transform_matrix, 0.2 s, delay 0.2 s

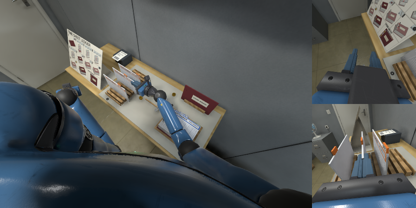R 542 308 145, 37 91 -18, 93 -38 0, 4. L 350 601 204, 47 67 -58, 70 -68 -21, 36. Base. Head 17 60. Camera 95 19 741, 48 14 -86, 29 -96 0
right matrix: 0.069 0.926 0.370 0.542 0.167 -0.377 0.911 0.308 0.983 -0.001 -0.181 0.145; gripper: 0.004
left matrix: 0.533 0.703 0.471 0.350 0.306 -0.679 0.668 0.601 0.789 -0.212 -0.577 0.204; gripper: 0.036
base: 0.000 0.000 0.000
head: 0.291 1.041

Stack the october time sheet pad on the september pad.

right matrix: 0.067 0.926 0.371 0.533 0.165 -0.377 0.911 0.285 0.984 0.001 -0.178 0.207; gripper: 0.000
left matrix: 0.533 0.703 0.471 0.350 0.306 -0.679 0.668 0.601 0.789 -0.212 -0.576 0.204
